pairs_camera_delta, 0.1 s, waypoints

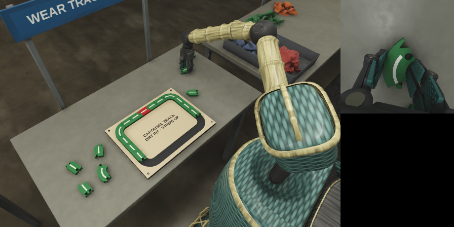R 108 -308 1620, 0 63 78, -68 -57 46, 51. Base. Camera 1090, 0 -63 -78

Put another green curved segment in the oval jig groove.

position x=+0 y=-11 z=-30 rotation rx=+0.1 ry=+0.4 rz=+0.4 grip=-8 | base forward=+0 left=+0 turn_left=-0.1
